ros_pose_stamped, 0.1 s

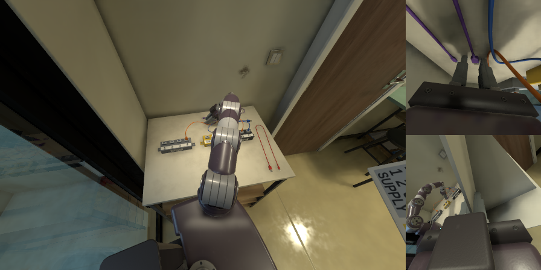R 468 -264 335, 43 87 -22, 72 -48 -49, 7. L 233 707 21, -58 18 -79, -32 -95 1, 25. Base. Head 70 52. Camera -32 72 739, 21 58 -79, 94 -34 0
right_pose: {position: {x: 0.4677, y: -0.2639, z: 0.3352}, orientation: {x: -0.748, y: -0.225, z: -0.425, w: 0.457}}
right_gripper: {position: 0.0071}
left_pose: {position: {x: 0.2329, y: 0.7067, z: 0.0212}, orientation: {x: -0.934, y: 0.154, z: 0.318, w: 0.046}}
left_gripper: {position: 0.0253}
base: {forward: 0.0000, left: 0.0000, turn_left: 0.000}
head: {pan: 1.221, tilt: 0.907}

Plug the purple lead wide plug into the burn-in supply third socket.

right_pose: {position: {x: 0.4676, y: -0.2640, z: 0.3360}, orientation: {x: -0.743, y: -0.224, z: -0.430, w: 0.461}}
right_gripper: {position: 0.0000}
left_pose: {position: {x: 0.2329, y: 0.7074, z: 0.0173}, orientation: {x: -0.935, y: 0.154, z: 0.318, w: 0.047}}
base: {forward: -0.0001, left: -0.0001, turn_left: 0.000}
head: {pan: 1.219, tilt: 0.908}
